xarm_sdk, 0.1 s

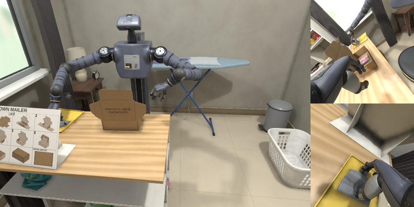R 574 -433 26, -11 2 -99, 98 -16 -11, 53, tips 15 10 124, 24 77 125, 6 78 125, -10 40 66, -22 39 60. L 466 243 172, 1 -17 -98, -5 98 -17, 26, tips 15 -26 124, 23 -67 125, 6 -67 125, -10 -40 66, -21 -39 60. Base. Camera 1597 385 745, -87 -13 -47, -12 99 -3
right.set_servo_cartesian([573.7, -433.3, 26.1, -173.8, 0.0, 80.8])
right.set_gripper_position(472)
right.move_thumb(14.7, 9.6, 124.0)
right.move_index(23.9, 77.4, 125.0)
right.move_middle(6.4, 78.4, 125.3)
right.move_ring(-10.2, 40.4, 66.1)
right.move_little(-21.7, 38.6, 60.0)
left.set_servo_cartesian([466.1, 242.7, 172.4, -170.0, 0.1, -176.8])
left.set_gripper_position(232)
left.move_thumb(15.2, -25.8, 124.1)
left.move_index(23.1, -66.8, 125.5)
left.move_middle(6.3, -67.3, 124.9)
left.move_ring(-10.0, -40.5, 66.0)
left.move_little(-21.3, -38.8, 59.8)
base.move(0.0, 0.0, 0.0)

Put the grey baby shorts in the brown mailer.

right.set_servo_cartesian([570.7, -433.2, 23.0, -173.6, 0.1, 80.8])
right.set_gripper_position(383)
right.move_thumb(14.7, 15.6, 124.0)
right.move_index(23.9, 73.6, 125.0)
right.move_middle(6.4, 73.3, 125.3)
right.move_ring(-10.2, 40.4, 66.3)
right.move_little(-21.2, 38.6, 59.4)
left.set_servo_cartesian([466.4, 242.3, 172.3, -170.0, 0.0, -176.8])
left.set_gripper_position(233)
left.move_thumb(15.5, -26.4, 124.5)
left.move_index(23.1, -67.0, 125.5)
left.move_middle(6.3, -66.9, 125.2)
left.move_ring(-10.0, -40.6, 65.6)
left.move_little(-20.9, -38.7, 59.4)
